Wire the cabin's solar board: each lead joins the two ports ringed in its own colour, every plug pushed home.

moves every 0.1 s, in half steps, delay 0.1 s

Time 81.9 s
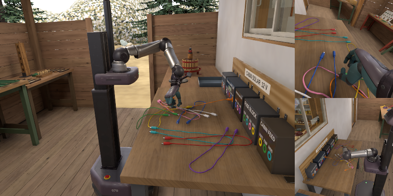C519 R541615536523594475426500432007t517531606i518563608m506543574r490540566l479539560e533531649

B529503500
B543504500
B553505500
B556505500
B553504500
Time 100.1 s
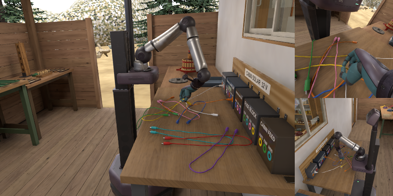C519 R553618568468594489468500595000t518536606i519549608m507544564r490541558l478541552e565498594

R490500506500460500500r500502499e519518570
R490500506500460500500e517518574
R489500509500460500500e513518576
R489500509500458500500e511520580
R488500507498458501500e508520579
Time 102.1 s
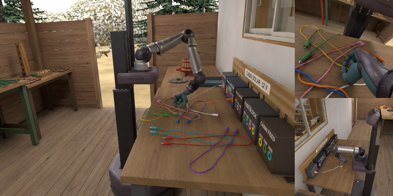C519 R548629572484594470412500547000t518536606i519549608m507545564r490543556l478541552e573517635

hold
hold
R497500499
hold
hold
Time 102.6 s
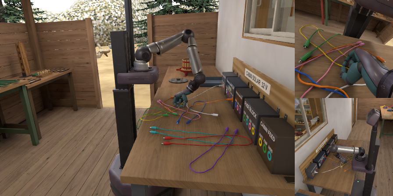C519 R548629572484594470412500547000t518536606i519549608m507545564r490543556l478541552e573517635

hold
Rt500504498i501496497m500500501r500499501l500500501
Rt500501499i500503498m500498503r500499502l501499503
Rt500497500i499511500m499499507r500499505l500499503
Rt499495501i498513500r500498508l500499504
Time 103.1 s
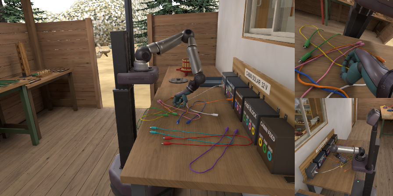C519 R548630572484594470412500547000t518536606i519552607m507543566r490542558l478541553e573517635

Rt499494501i498510501m500500504
Rt500497500m500500502r500499504
Ri500501500m500500502l500500502
Rm500500502
Rm500500502
Rm500500502l501499502
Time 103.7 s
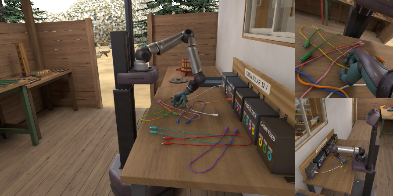C519 R548630572484594470412500547008t518531606i518564608m506543573r490540566l478540558e573517635

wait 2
R491488501
R478468502
R474454499500514500500
R481454492500536500500
R500464484500560500500
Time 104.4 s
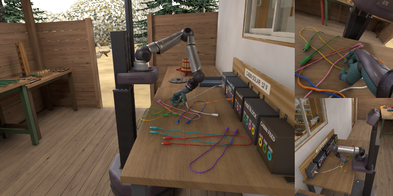C519 R546626572483594470412500548008t518531606i518564608m506543574r490540566l479539560e571514636

R514478477500576500500
R526488473500584500500
R530494473500588500500
R532496472502588499500
R530496473502588499500
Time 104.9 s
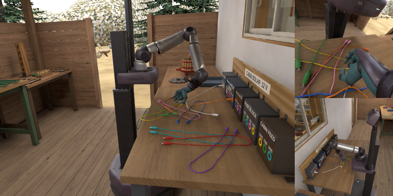C519 R548621569471594481447500585008t518531606i518564608m506543574r490540566l479539560e574514620

R529496471502588499500
R529496471500588500500
R529496471500588500500
R527494472499588498500
R527494472499588498500
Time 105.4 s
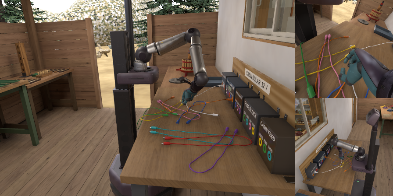C519 R555620564465594503508500600008t518531606i518564608m506543574r490540566l479539560e575516600

R528494474499588498500
R527496475500588500500
R527496475500588500500
R526496473499588498500
R525494476499588498500
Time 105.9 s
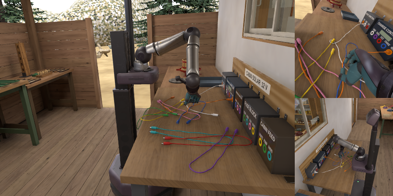C519 R561619559473594522565501576008t518531606i518564608m506543574r490540566l479539560e571514588

R525494476499588498500
R525494476501588497500
R523494477499588498500
R523496477500588500500
R523494477500588500500e492472519
